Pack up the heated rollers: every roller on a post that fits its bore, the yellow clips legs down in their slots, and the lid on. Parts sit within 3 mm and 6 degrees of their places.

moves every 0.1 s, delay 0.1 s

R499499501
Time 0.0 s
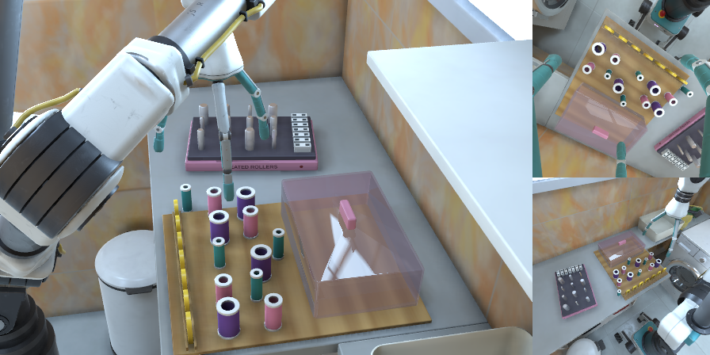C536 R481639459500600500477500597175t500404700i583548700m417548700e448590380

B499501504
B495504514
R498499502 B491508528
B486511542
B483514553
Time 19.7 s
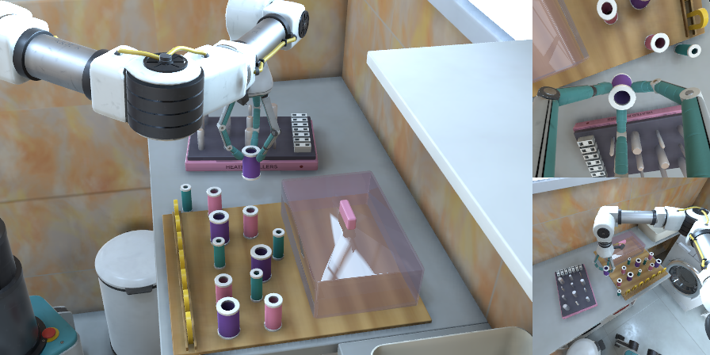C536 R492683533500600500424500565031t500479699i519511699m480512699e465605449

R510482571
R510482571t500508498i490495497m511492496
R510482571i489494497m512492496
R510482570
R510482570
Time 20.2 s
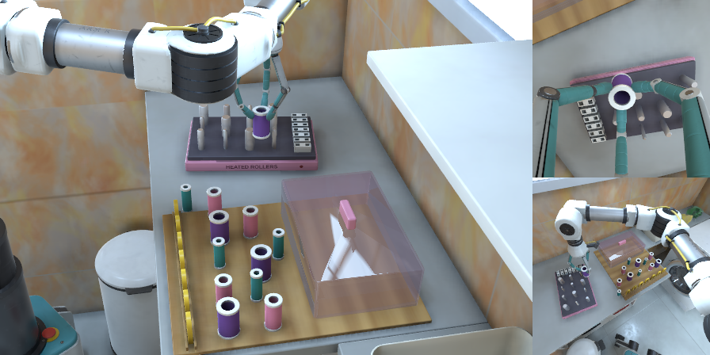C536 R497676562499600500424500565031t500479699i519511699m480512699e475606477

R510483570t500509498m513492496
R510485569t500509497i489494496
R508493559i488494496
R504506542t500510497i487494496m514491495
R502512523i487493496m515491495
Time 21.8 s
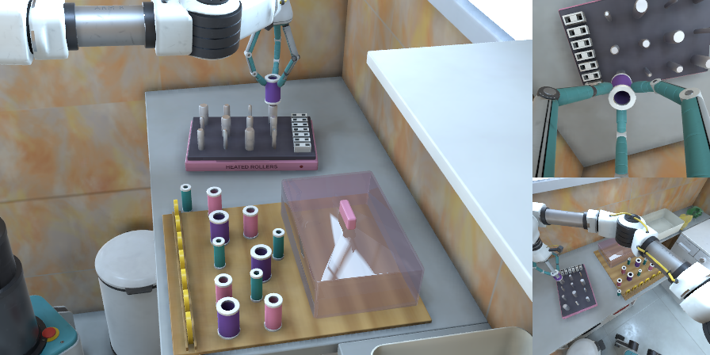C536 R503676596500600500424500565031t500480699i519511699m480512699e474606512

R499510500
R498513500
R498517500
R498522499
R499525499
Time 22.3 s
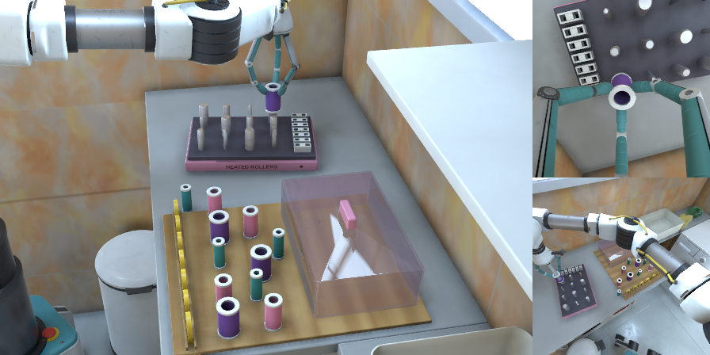C536 R504682596500600500424500565031t500480699i519511699m480512699e474609512

R499523499
R498519500i486494496
R498511500
hold
Rt500508498i488495496m513492495
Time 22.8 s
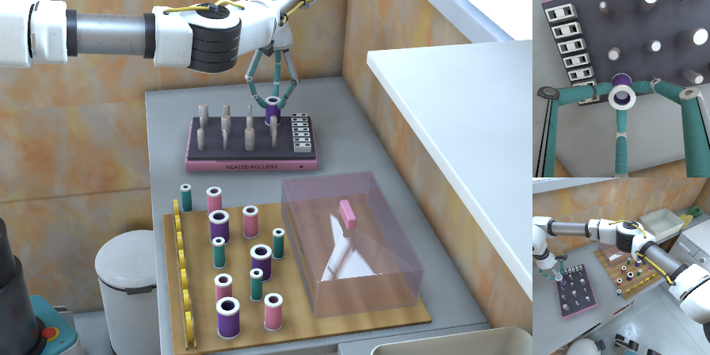C536 R504690596500600500424500565031t500480699i519511699m480512699e473613512

R499501500t500509498i487495496m514491495
Ri486494496m515491495
Rt500510497
Rt500505499i493497498m507496498
Rt500500499i500500501m500500501
Rt500499500i501501500m499500500
Rt500498500i501501500m499501500
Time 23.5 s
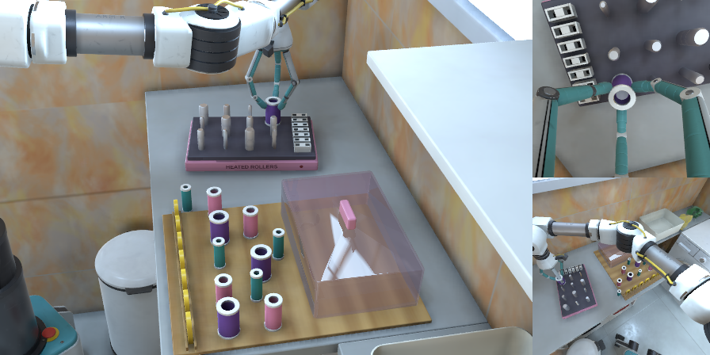C536 R504691596500600500424500565033t500479699i520512700m479513700e473613512

Rt500498500i501501499m498501499
Rt500497500i502501500m498501500
R498498500t500494500i504503500m496502500
Ri504502500
Rm498501500
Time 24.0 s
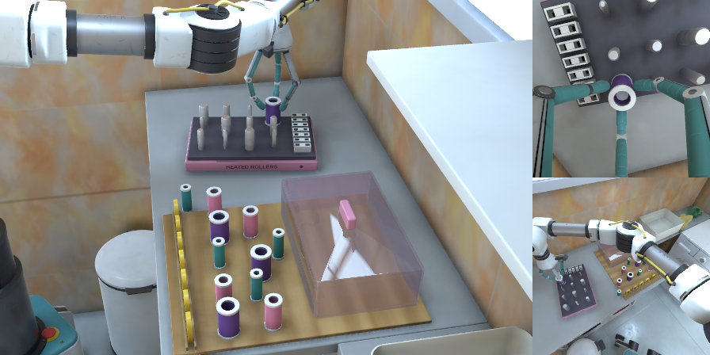C536 R504691596500600500424500565042t500473699i523514699m476514699e473613512

hold
R498492499
R498481499
R496471490e504484489
R492466475e506483472
R488472458
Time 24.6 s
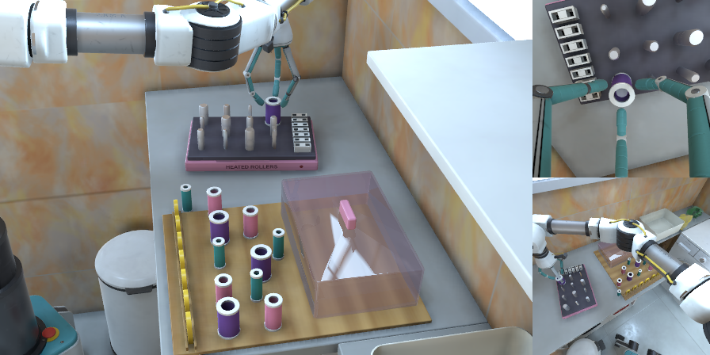C536 R503687595500600500424500565045t500471699i525515699m475515699e474611510

R484485445
R482497438
R481504435
R481506434
R480507434
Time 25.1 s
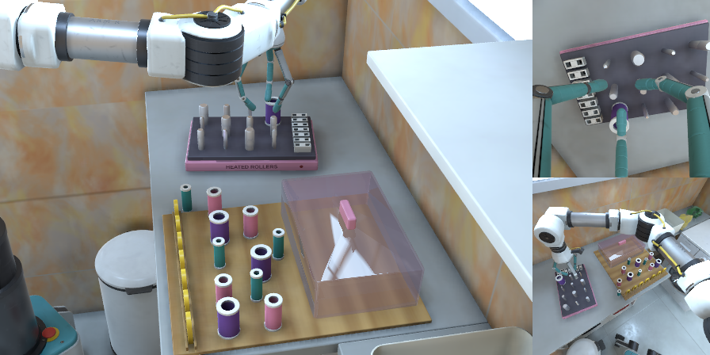C536 R498681574501600501424500565045t500471699i525515699m475515699e476608487

R480507434
R480507434
R481506434
R481506435
R481507435
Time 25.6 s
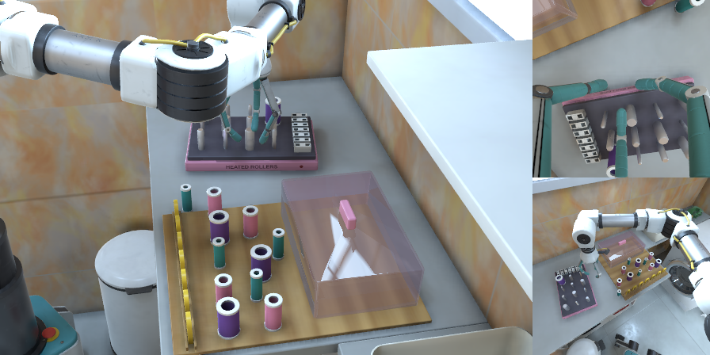C536 R491685547500600501424500565045t500471699i525515699m475515699e470607460

R481507435
R481507434
R481506434
R480506435
R481506436
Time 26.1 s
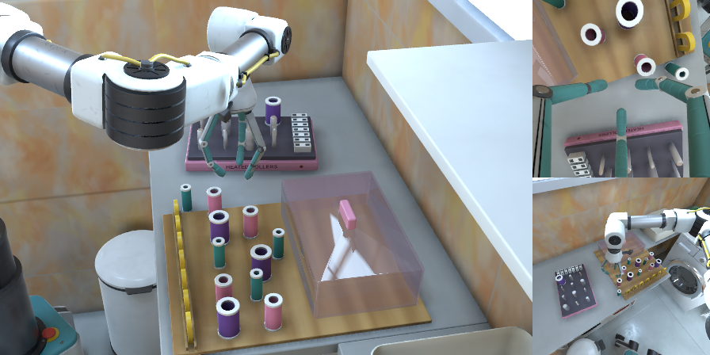C536 R484688520500600501424500565045t500471699i525515699m475515699e457603435

R483506444
R486505455e466487468
R490503470e476493479
R494501484
R497499493
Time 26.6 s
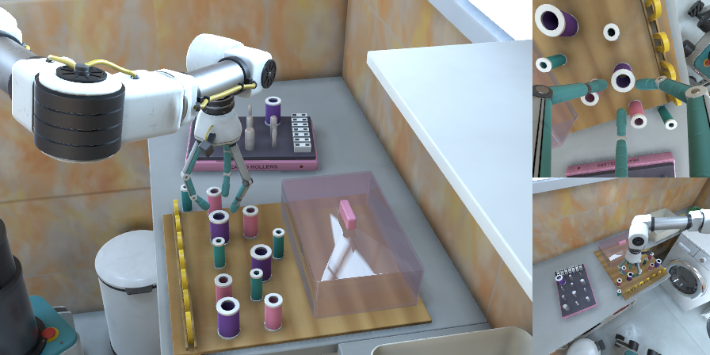C536 R478691498500600500424500565045t500471699i525515699m475515699e442596419

hold
hold
R498499500500501500500
hold
hold
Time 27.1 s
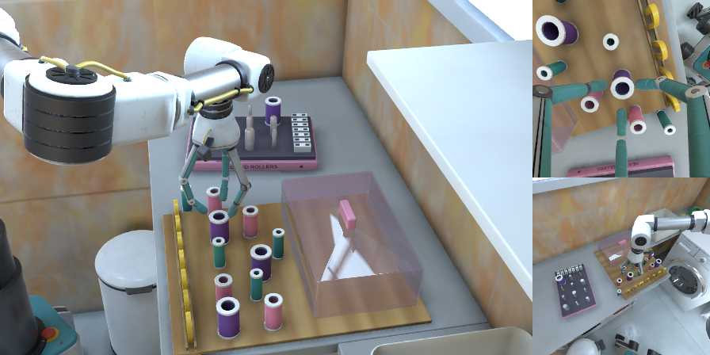C536 R478691496500600500424500565045t500471699i525515699m475515699e441596418

R498507501t500496500i503502500m497501500
R498515501
R498521501
R498520500
R498514500
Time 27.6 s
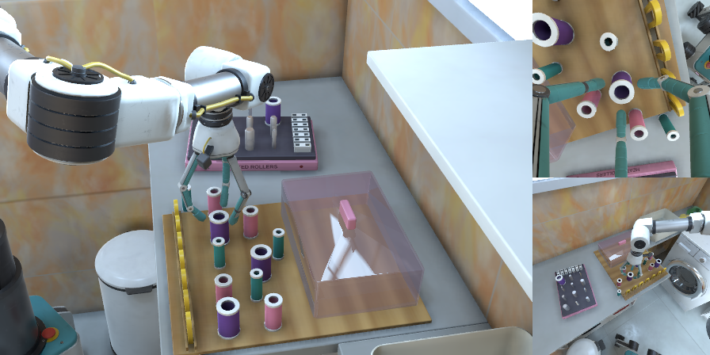C536 R477696497500600500424500565052t500467699i528516699m472516699e442596419

hold
R498502500
hold
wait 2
Rt500504500i496498500m504498500
hold
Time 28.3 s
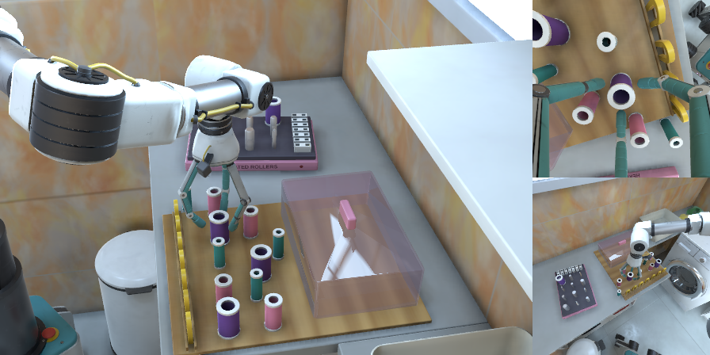C536 R477699496500600500424500565052t500467699i528516699m472516699e442597420

Rt500504500m504498500
Rt500504500i497498500m504498500
Rt500504500i497498500m504498500
Rt500504500i497498500m504498500
Rt500504500i497498500m504498500
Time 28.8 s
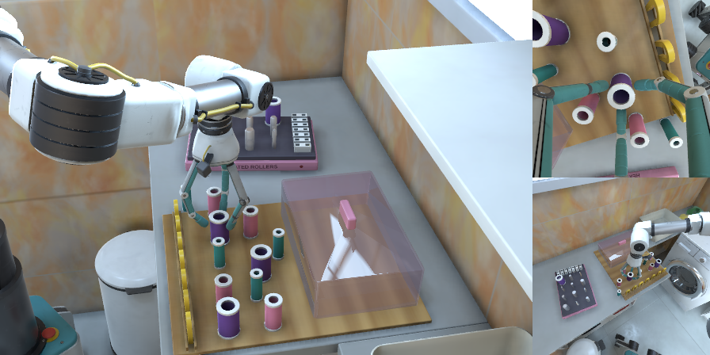C536 R477699496500600500424500565039t500474699i523513699m478513699e442597420

Rt500504500i497498500m504498500
Rt500504500i497498500m504497500
Rt500501500i498499500m502498500
Rt500505499i493496498m507495498
Rt500509497i487493496m512492495
R499493500t500510497i486492496m514492495
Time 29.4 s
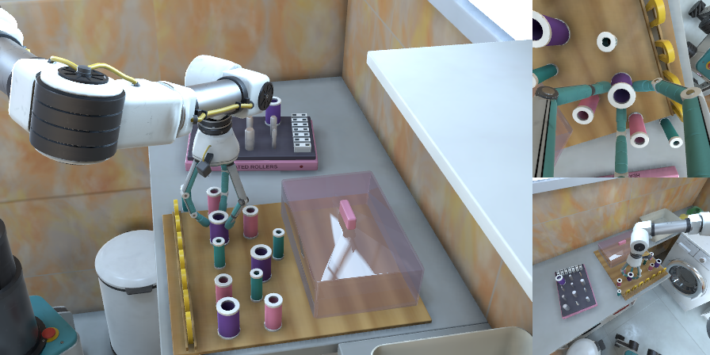C536 R477699496500600500424500565032t500477699i520512699m481511700e442597420

R499481500t500510497i487492496
R500467505
R501455514m513494496
R503455528
R506464544
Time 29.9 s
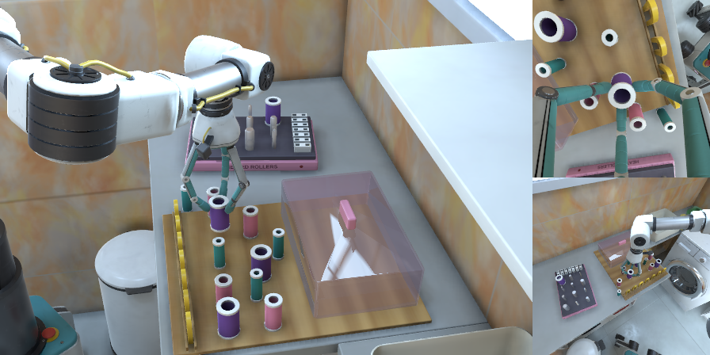C536 R478689499500600501424500565031t500478699i520512699m482511699e442596419

R509475556t500507498i488493496m510494496
R510483563t500505498i490495497m508495497
R511486565
R510488565i491495497m508496498e539512554
R510489565t500506499
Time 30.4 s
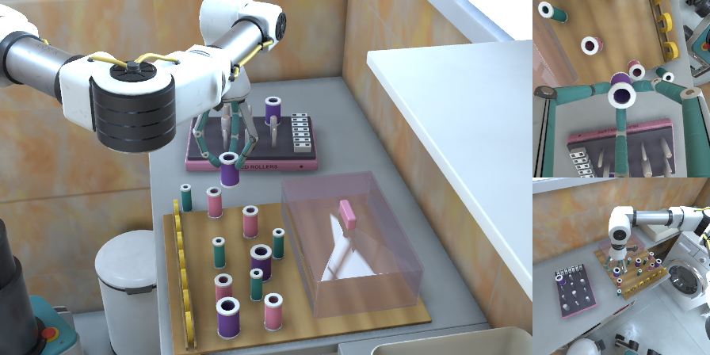C536 R482680522500600500424499565032t500478698i520512699m482510699e456602434

R510489566
R510489566
R511489566
R510489564
R510489563
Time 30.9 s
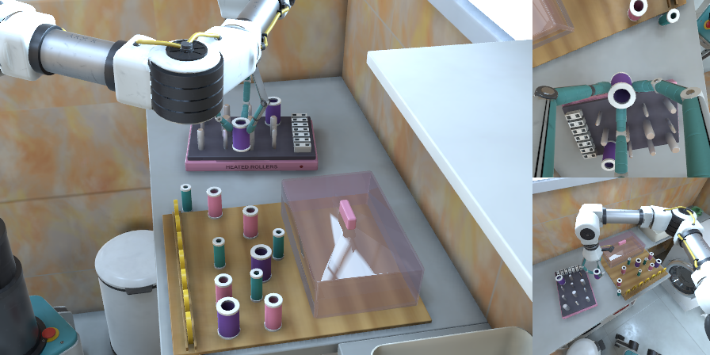C536 R487676549499600500424500565032t500478699i520512699m482511699e470606459

R508493555e513499553
R506500542m509497497e508500539
R503504526
R501503513
hold
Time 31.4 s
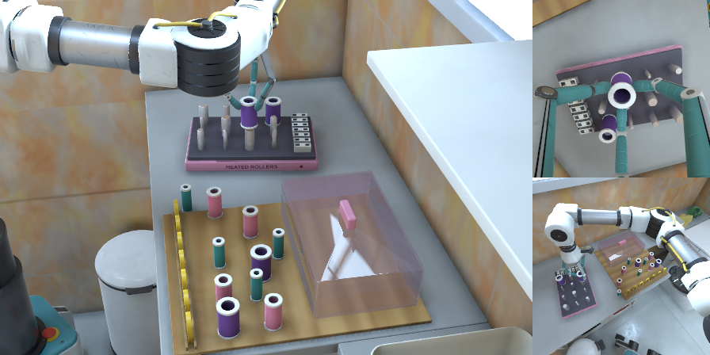C536 R490675567499600500424500565032t500478699i521512699m482511699e475607479

hold
hold
hold
R498503500
R498507500
R498510501
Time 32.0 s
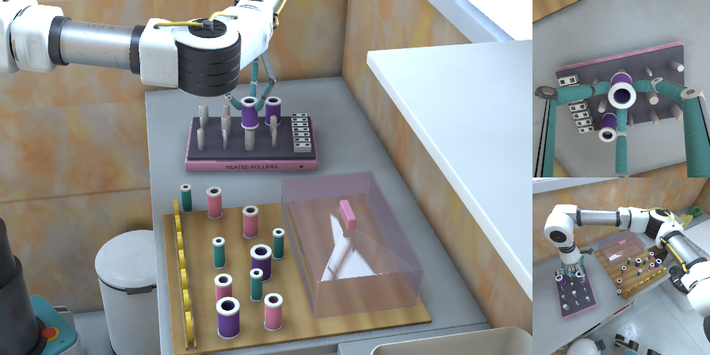C536 R490676568500600500424500565032t500478699i521512699m482511699e475607480

R498510501
R498512501
R498516500
R499522500
R499526500
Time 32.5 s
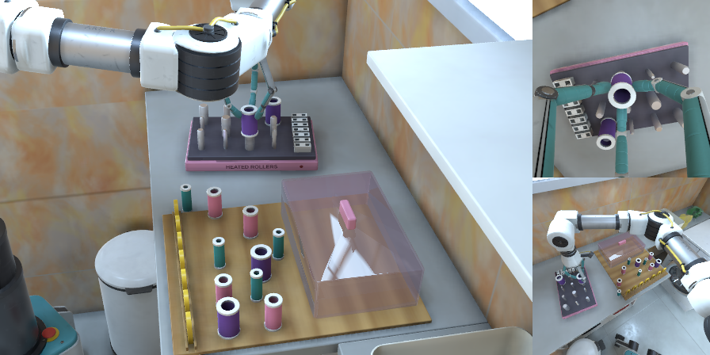C536 R490682568500600500424500565032t500478699i521512699m482511699e475609480

R499525500
R499521500
R499513500
hold
hold
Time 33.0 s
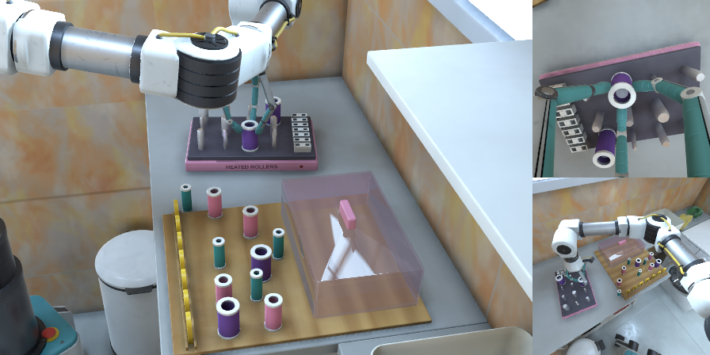C536 R491691568500600500424500565032t500478699i521512699m482511699e474613481

hold
Rt500503499i495497498m504498499
Rt500501500i500500501m500500501
Rt500499500i501500500m499501500
Rt500498500i501501500m499501500
Rt500497500i501501499m498501499
Rt500497500i502501500m498501500
Rt500497500i503502500m497502500
Rt500497500m496502500
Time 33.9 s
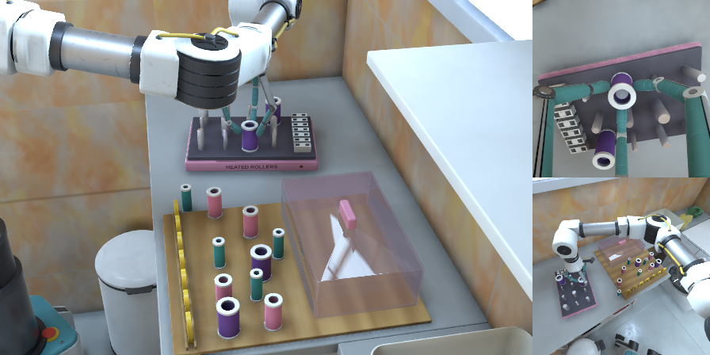C536 R491691568500600500424500565038t500475699i523513699m480513699e474613481

hold
Rm497501500
R499491500t500499501
R499479499
R499470488
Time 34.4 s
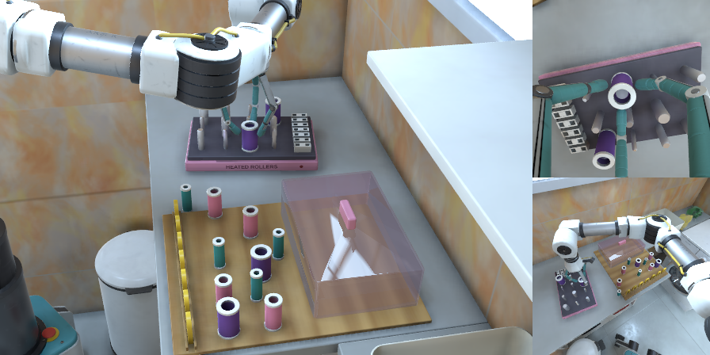C536 R491691568500600500424500565045t500471699i525514699m475515699e474613481

R500467470
R501475452
R502488439
R503499433499499500500
R503505430
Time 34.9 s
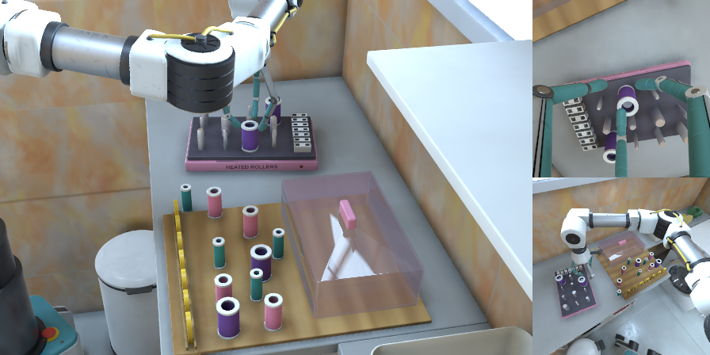C536 R491681556500600501424500565045t500471700i525514699m475515699e472608468

R503507429
R503507429
R503508429500500500500
R503508429
R503508429
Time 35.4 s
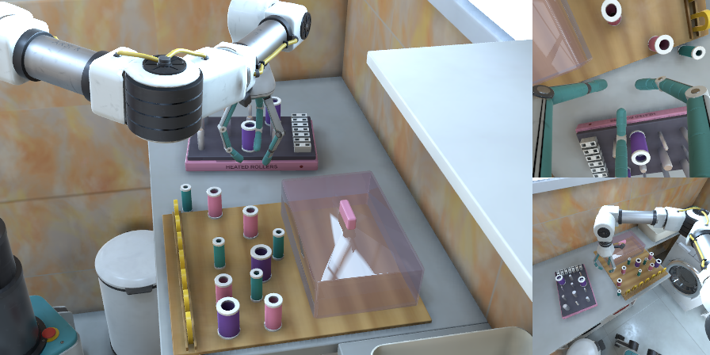C536 R494684527500600500424500564045t500471700i525514699m475515699e462605443

R503507429
R503507429
R502508429
R503508430e462487464
R503508430e464486470
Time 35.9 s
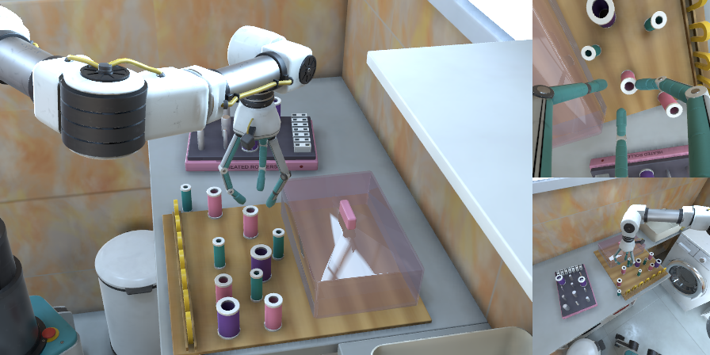C536 R495688497500600500424500564045t500471700i525514699m475515699e447598424

R503506438e468489475
R501505449e475490482
R500503466e484495489
R500501482
hold
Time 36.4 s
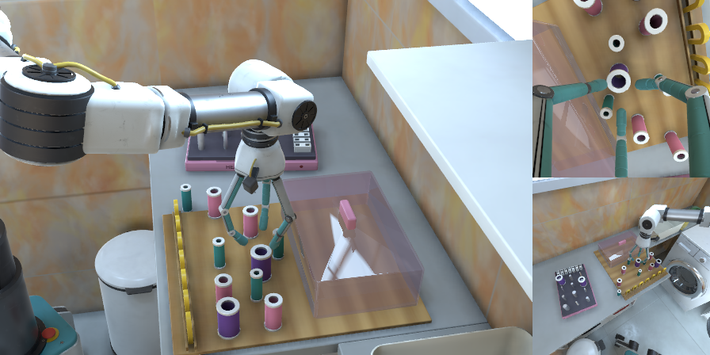C536 R497691474500600500424500565045t500471700i525514699m475515699e435593414

hold
hold
hold
R499506500t500497500i503502501m497502501
R499513500
R499519500
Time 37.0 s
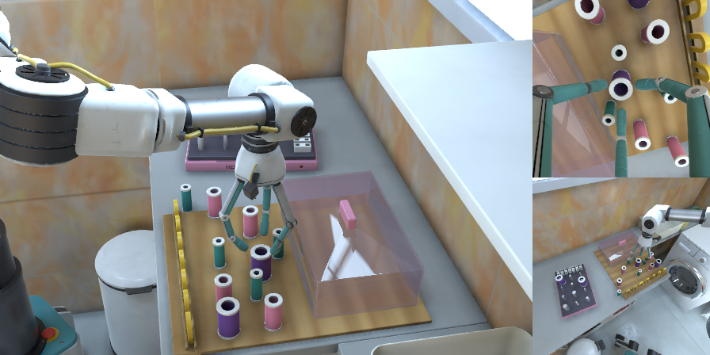C536 R497692471500600500424500565046t500470700i526515699m474515699e434593413

R499519501m499500500
R499513500
hold
R499501500
hold
